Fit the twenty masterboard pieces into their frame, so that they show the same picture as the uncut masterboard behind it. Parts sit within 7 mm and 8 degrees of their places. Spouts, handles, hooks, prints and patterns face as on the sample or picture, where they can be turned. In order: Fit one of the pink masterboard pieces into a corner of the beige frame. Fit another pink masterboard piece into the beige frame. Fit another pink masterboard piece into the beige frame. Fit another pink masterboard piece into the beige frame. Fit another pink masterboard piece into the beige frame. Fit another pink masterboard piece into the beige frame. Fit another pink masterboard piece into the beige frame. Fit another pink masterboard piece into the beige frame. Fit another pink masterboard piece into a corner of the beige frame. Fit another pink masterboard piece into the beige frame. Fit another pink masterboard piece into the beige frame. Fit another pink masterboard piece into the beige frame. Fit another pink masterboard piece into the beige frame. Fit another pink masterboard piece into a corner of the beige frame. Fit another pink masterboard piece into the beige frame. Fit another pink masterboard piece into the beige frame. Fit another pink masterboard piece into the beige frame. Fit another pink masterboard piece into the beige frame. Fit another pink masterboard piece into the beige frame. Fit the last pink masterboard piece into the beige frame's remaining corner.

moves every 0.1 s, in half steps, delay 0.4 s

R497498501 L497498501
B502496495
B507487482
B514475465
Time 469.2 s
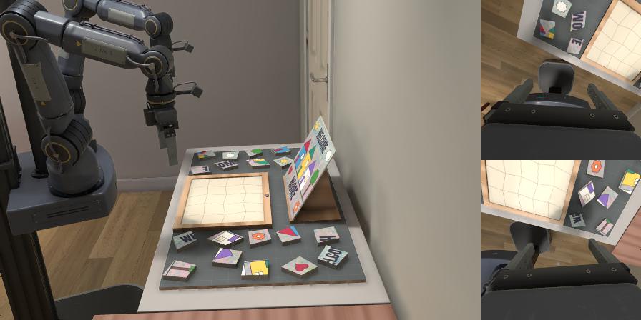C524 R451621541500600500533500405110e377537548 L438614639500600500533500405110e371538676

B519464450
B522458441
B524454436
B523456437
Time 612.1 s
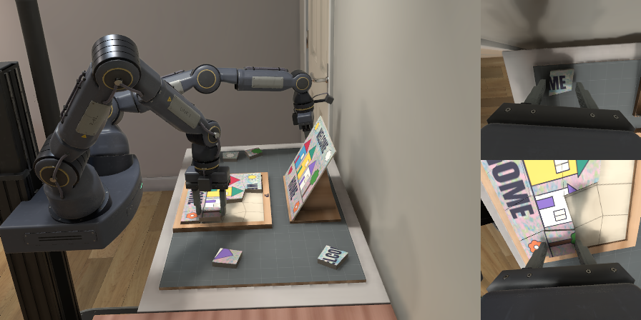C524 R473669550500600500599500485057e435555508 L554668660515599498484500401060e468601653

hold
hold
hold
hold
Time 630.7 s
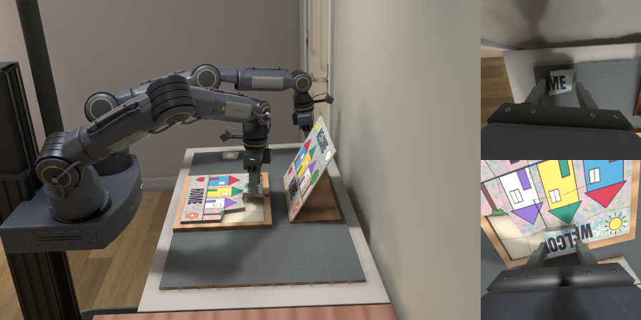C524 R504666577495600502519499598059e459579520 L554668660515599498484500401060e468601653

R497512501
R499510502500500500500
R496506503
R494502503
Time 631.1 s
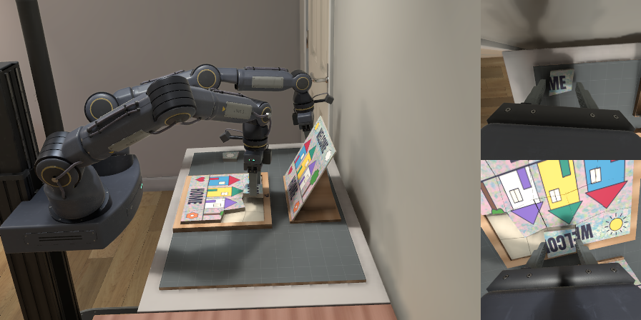C524 R504666577495600501518499598059e460579520 L554668660515599498484500401060e468601653

R495500504
R497502501
hold
R498502499
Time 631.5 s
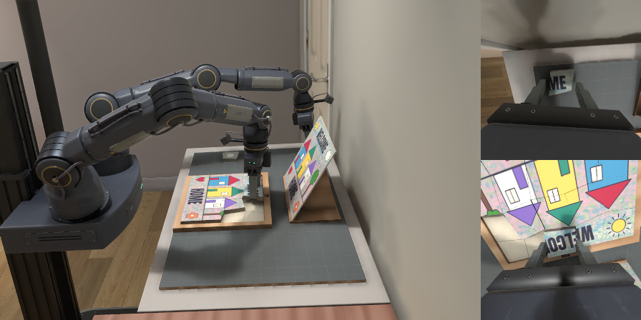C524 R503669578495600501519500598059e460581521 L554668660515599498484500401060e468601653

R497502501
R497502501500500500508
hold
hold
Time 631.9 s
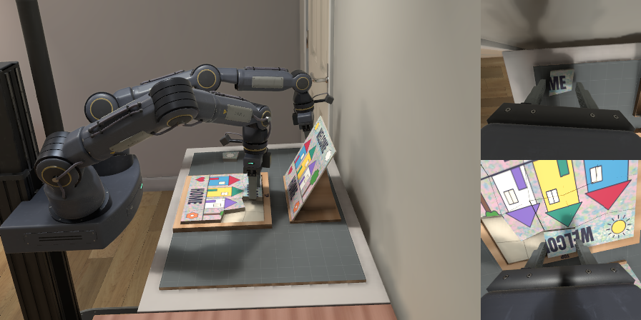C524 R503669578495600501519500598059e460581521 L554668660515599498484500401060e468601653

hold
hold
hold
hold
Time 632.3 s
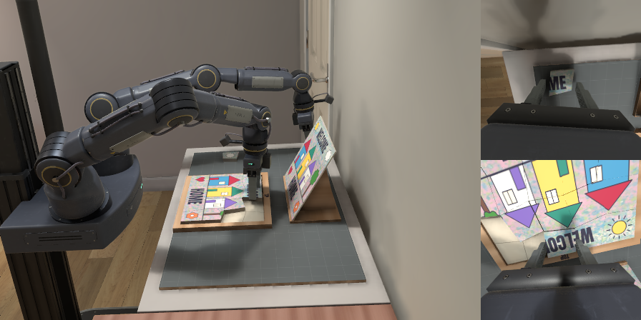C524 R503670578494600501519501598059e461581521 L554668660515599498484500401060e468601653

hold
R498492499
R497484494
R495474476501504498500
R493468455501510498500
R499472424498518499500
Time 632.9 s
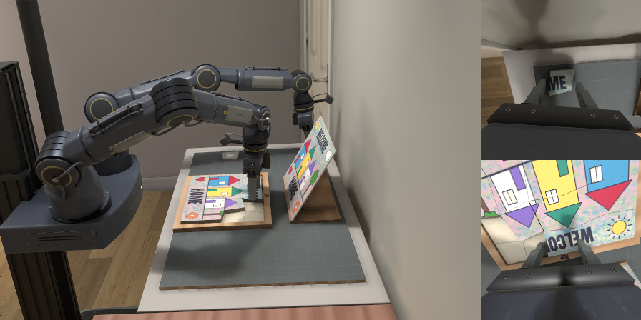C524 R503670578494600501519501598067e461581521 L554668660515599498484500401060e468601653

R506480398498524499500e469482437
R520486385499528497500e471492436
R536490381499530497500
R551492384499530497500
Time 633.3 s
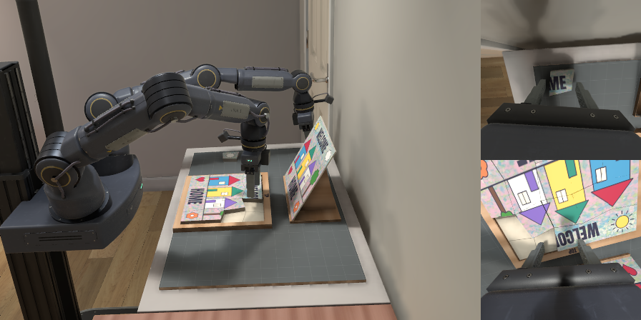C524 R503664571496600501524500597067e458577517 L554668660515599498484500401060e468601653

R558492391499530497500
R561492394498528499500
R560492396497528498500
R549494415497524496500
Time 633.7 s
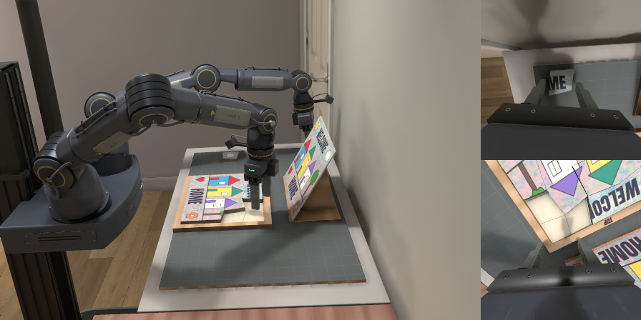C524 R509662546497600501544500590067e451574504 L554668660515599498484500401060e468601653

R538494432499518497500
R522496457498512499500
R510498478498506499500
hold
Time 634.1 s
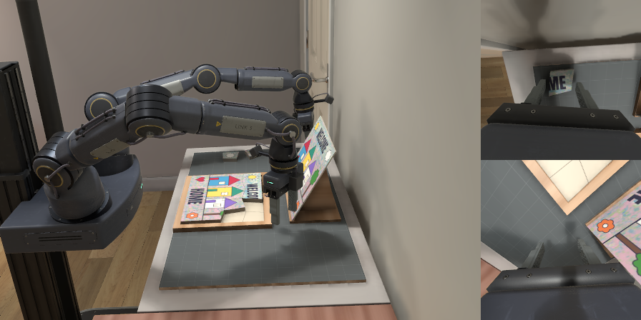C524 R522660523499600500563500578067e451578499 L554668660515599498484500401060e468601653

R498498499
hold
hold
hold
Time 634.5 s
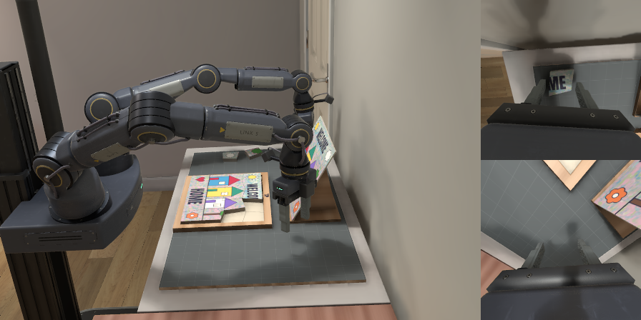C524 R527660515499600500568500573067e452582498 L554668660515599498484500401060e468601653

hold
hold
R498498503
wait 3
L497506501
L498512499499500497500
L497516498
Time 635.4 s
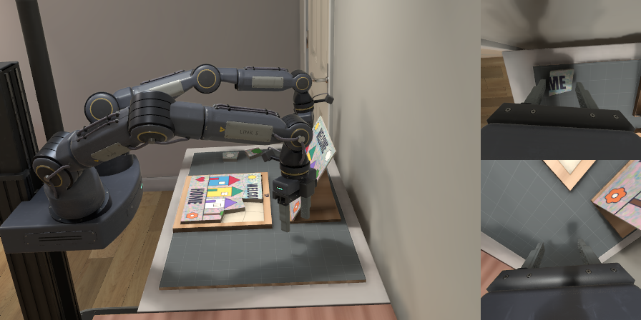C524 R527659515500600500568500573067e452582498 L554668660515599498484500401060e468601653

L496512500
L497510501
L497506501
hold
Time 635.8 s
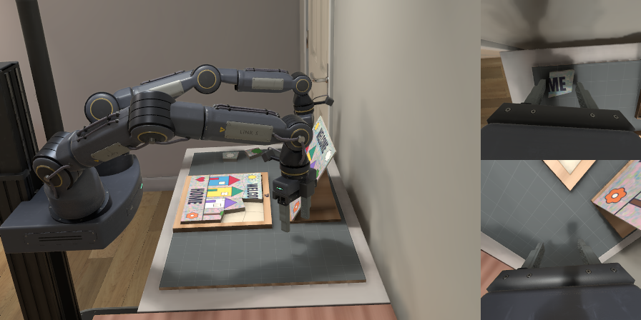C524 R527660515500600500568500573067e452582498 L555670660515599498484500401060e468602653

hold
hold
L497498498500500500497
hold
